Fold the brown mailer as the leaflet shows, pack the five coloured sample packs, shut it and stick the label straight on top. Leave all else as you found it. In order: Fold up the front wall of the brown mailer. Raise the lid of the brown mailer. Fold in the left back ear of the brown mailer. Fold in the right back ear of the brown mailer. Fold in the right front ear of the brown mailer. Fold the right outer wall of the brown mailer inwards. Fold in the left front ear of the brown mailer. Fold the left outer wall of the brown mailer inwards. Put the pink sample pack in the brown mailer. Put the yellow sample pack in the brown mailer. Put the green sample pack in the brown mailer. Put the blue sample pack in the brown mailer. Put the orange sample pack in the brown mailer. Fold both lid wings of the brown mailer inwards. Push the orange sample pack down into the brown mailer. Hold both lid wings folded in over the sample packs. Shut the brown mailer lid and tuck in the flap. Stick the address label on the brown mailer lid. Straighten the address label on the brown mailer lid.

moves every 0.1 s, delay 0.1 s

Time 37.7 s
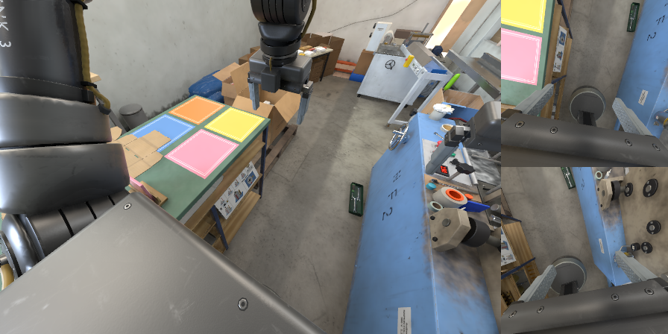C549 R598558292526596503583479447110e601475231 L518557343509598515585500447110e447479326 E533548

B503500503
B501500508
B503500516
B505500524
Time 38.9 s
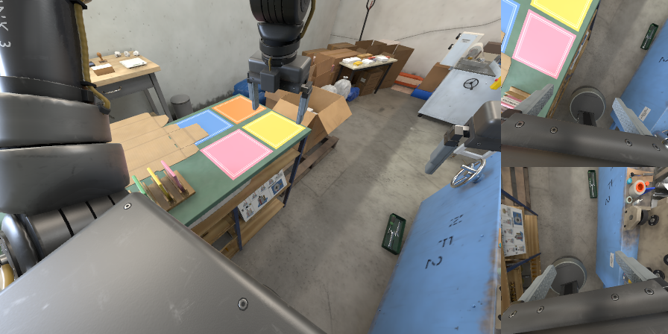C549 R598557293526596503583479447110e602475230 L518557343509598515585500447110e450479329 E533548

L498499499 B516502578
B517502581
B517502584
B518502584
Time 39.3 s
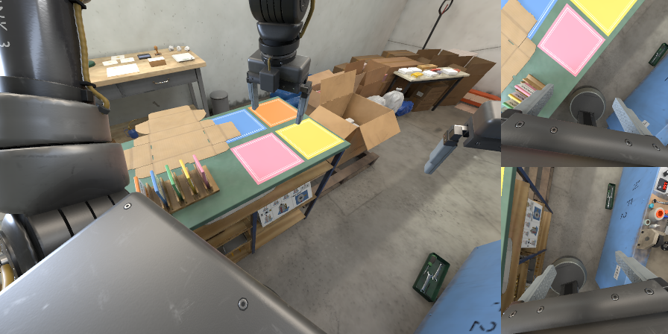C549 R598557293526596503583479447110e602476230 L518557343510598515585500447110e451479329 E533548

B518502587
B518502589
B518502589
B518502589
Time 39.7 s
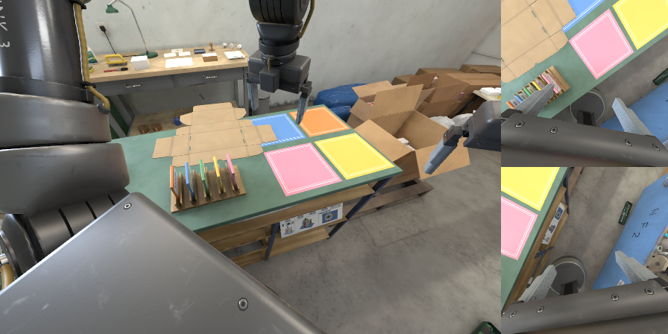C549 R598557293526596503583479447110e602475229 L517557343509598515585500447110e451479329 E533548

B518502587
R500500500 L500500500 B518502587
B518502585
B517502582
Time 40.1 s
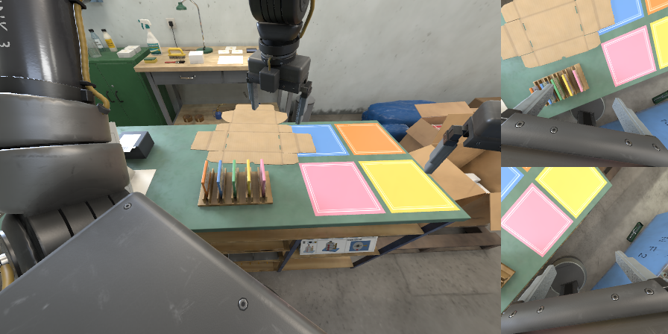C549 R598557293526596503582479447110e602475229 L518557343510598515585500447110e451479329 E533548

B516502578
B515502575
B514502570
B513502565
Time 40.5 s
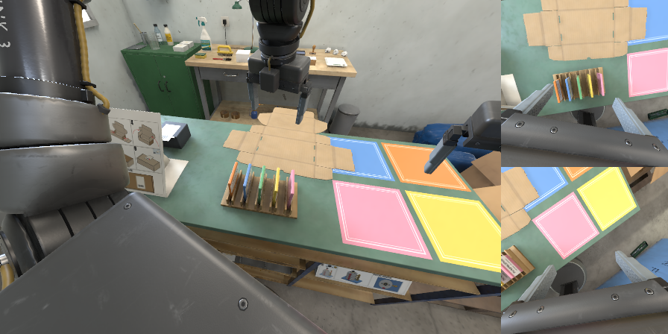C549 R598557293526596503582479447110e602475230 L518557343510598515585500447110e450479329 E533548

B512502560
L501500499 B511502555
R500500499 B509501547
B508501542
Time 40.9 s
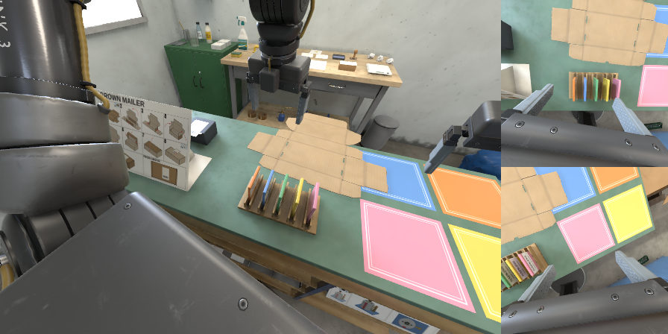C549 R598557293526596503582479447110e602475231 L518557343510598515585500447110e450479329 E533548

B507501535
B506501529
R501499499 B504501521
L501499500 B502501514
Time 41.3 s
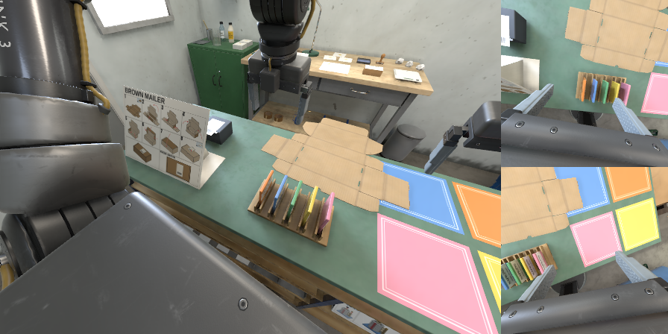C549 R598557293526596503582479447110e602476232 L518557343510598515585500447110e449479328 E533548

R501500498 L502499499
hold
hold
hold
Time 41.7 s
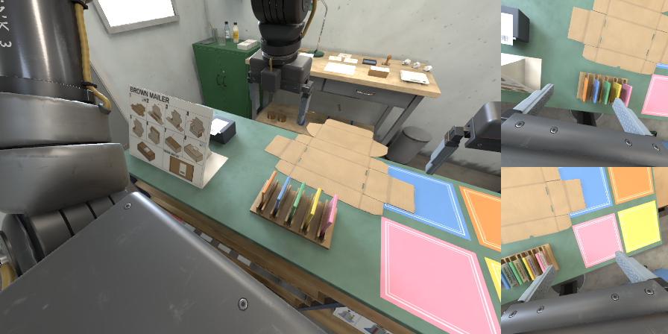C549 R598557292526596503582479447110e602476233 L518557343510598515585500447110e449479329 E533548

hold
B500500500 E498499
E481493
E452482
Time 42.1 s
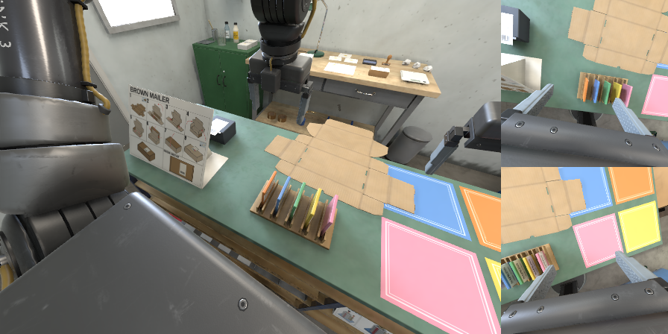C549 R598557293526596504583479448110e603476233 L518557343509598515585500447110e449479328 E533548

E421470
E405463
E411465
E438476
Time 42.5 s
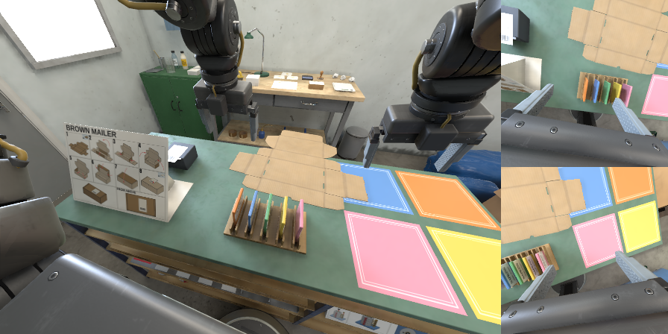C542 R575560317524596511594479475110e597478262 L483560342505598517597500474110e421481307 E515542

hold
hold
hold
hold
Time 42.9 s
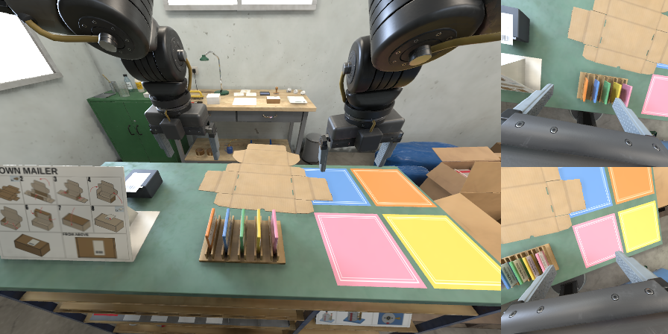C538 R559561327522596515597479490110e590479276 L465561337502598518600500490110e410483292 E506538

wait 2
R490512512499501502460 L511508518502501500490
R481525525497502505460 L522517536505501499500
R474535535496503506460 L530525549506501499500
R475537537496503507460 L530527552506501499500
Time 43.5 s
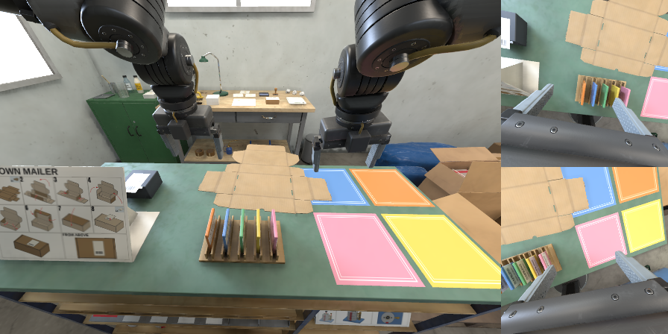C538 R556565332520597513598482490103e588482283 L469563343502598520599500490109e414485297 E506538

R474538532496503507460 L530525550507501499500e535517527
R475539525497503507466 L529523547508501499500e535518525
R476543519498502506500 L530524546508502499500e535521525
R479547515498502505500 L529527547507502499500e534525525
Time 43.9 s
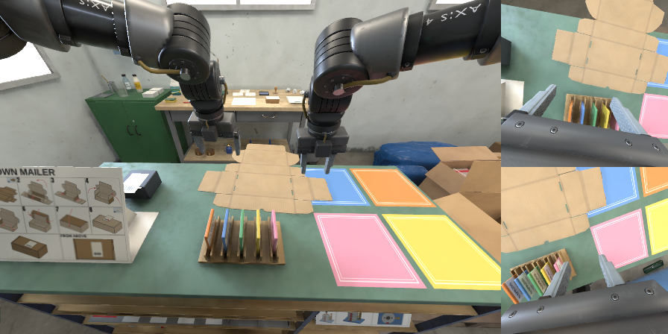C538 R546579343511599507598490486045e582493295 L480573361503596528599500489100e427491306 E506538

R481551510498501504500 L528532547507502499500
R483553505498502503500 L527536546507501499500
R485552500499501503500 L525540541507501499500e527539526
R486552497499501503500 L524542537506501499500e524545526
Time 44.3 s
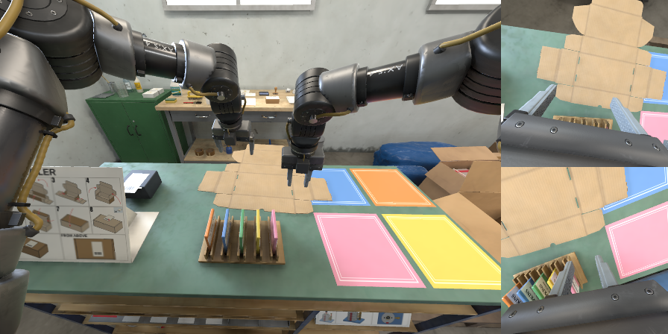C538 R539598347506600503599494484040e578506305 L490585378505593535599500486100e439502316 E506538

R486552496499501503500 L521546534505501499500e523546523
R486554496498501503500 L520549533505501499500e525545519
R487552498499502503500 L519550532505501499500
R487550497499501503500 L519551531505501499500e524552515
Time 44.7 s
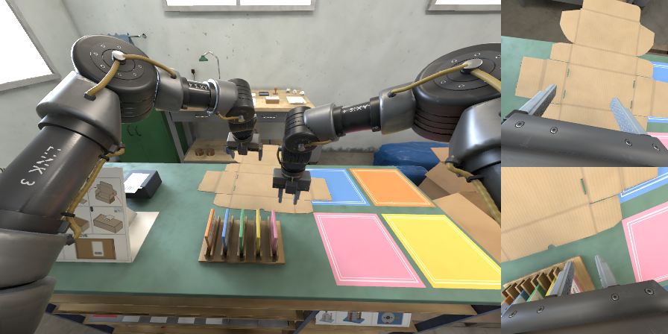C538 R533618347503600501598497483040e576520313 L498601392506591541599500485100e449518325 E506538

R491532498 L519551530505501499500e524556512
R496515498 L518552529505501499500e525560509
L518551529505501499500e530560503
L517548528505500499500e535563497
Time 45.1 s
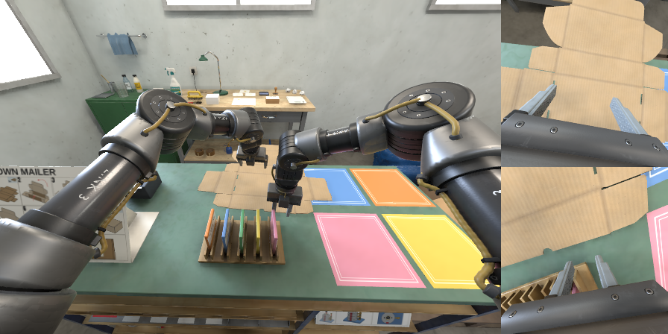C538 R530632346500600500598500482040e574530316 L505621403508589545599500484100e459538329 E506538

R500499500 L512532518e526545496
L506515509502500500500
hold
L499499500
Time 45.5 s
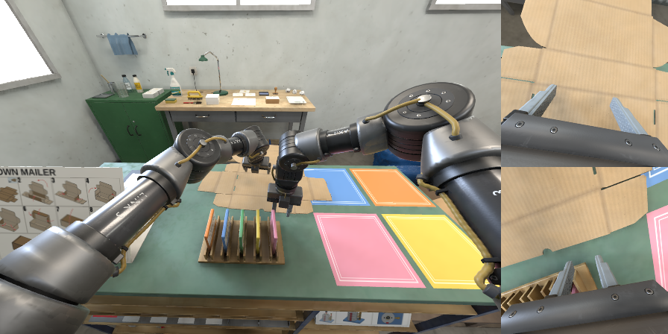C538 R530632346500600500598500482040e574530316 L510634411508587549599500484100e469556328 E506538

hold
hold
L502506501
L502511501
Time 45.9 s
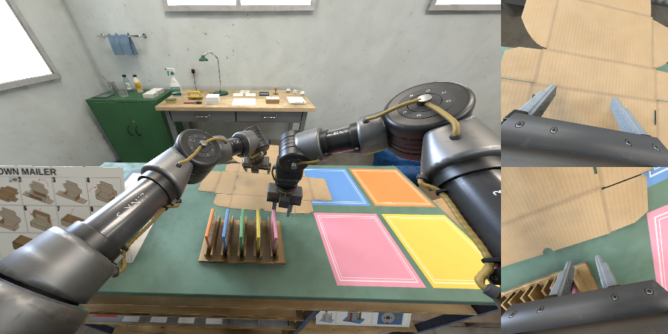C538 R530632346500600501598500482040e575530317 L510634411508587549599500483100e469556329 E506538

L502513501
L500511501
L500509500
L500509500
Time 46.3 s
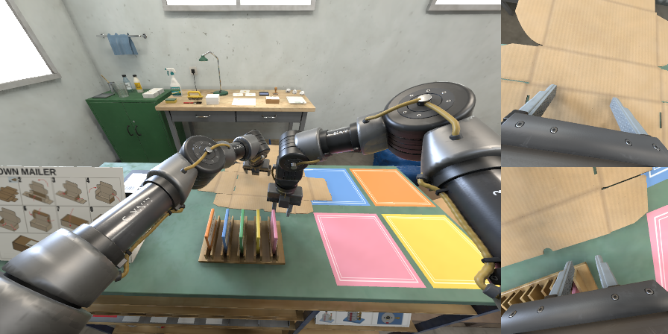C538 R530632346500600500598500482040e575530317 L510638411508587549599500483100e471560328 E506538

L500508500
L500510499
L500511499
hold
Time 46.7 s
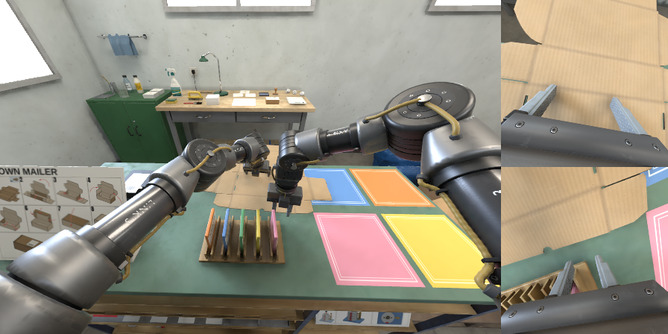C538 R530632346500600501598500482040e575530318 L510639412508586550599500483100e472562328 E506538

hold
R503514506499501501500 L500515499
R506526510e498518505 L500519499
R506527510499501500500e495518505
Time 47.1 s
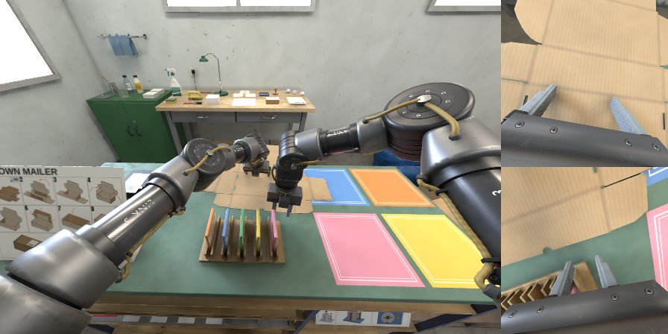C538 R530633347500600501598500482040e575531318 L510639412508586551599500483100e471562328 E506538

R502517508
R500510506 L500520499
R500508506499500500500
R501506508
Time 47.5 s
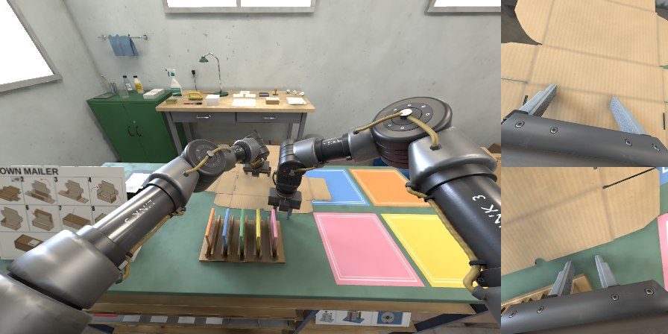C538 R531640349500600500598500481040e574536320 L511639413509585551599500483100e472562329 E506538

R501504510
R502503512
R502503512
Re500505501
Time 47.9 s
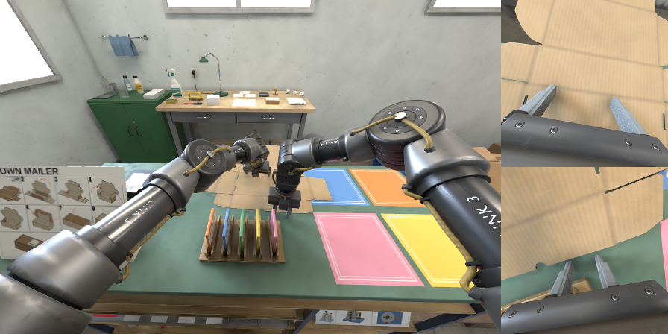C538 R531641351500600499598500481040e573538320 L511639413509585551599500483100e472562329 E506538

hold
R501503506
hold
hold
R501502507501501503500 L500521499
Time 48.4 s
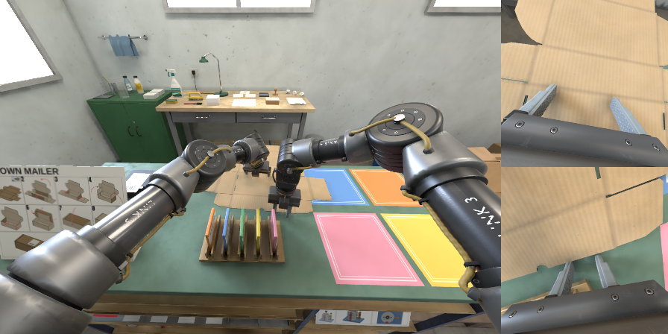C538 R532641352500600499598500481040e573539321 L510639413509585551599500483100e472562329 E506538

R501501507502501507500 L500522499
R501500508502501509500
R501500509502500509500
R501501509501500506500
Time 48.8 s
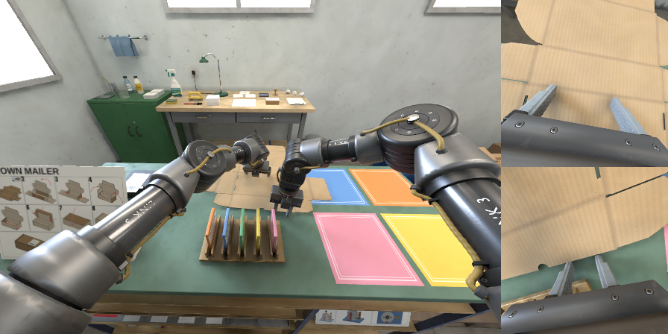C538 R532640353492600500598508481040e578539321 L510639414509585552599500484100e472563329 E506538

hold
R501502509501496501500 L500523499
R501502510501491501500
R502502508501487501500
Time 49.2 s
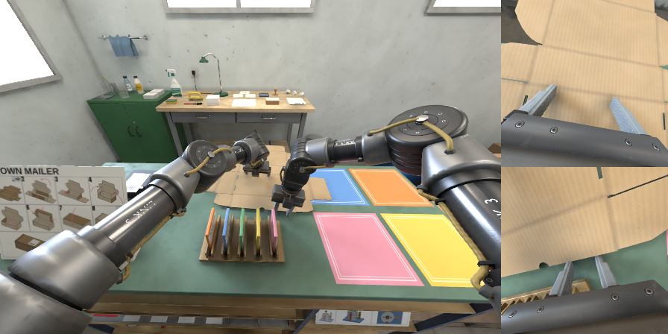C538 R532640353488599500598512485040e582540320 L510639414508585552599500484100e472563329 E506538

R502502506501486501500
hold
R501502506501496500500
R501500508504501499500
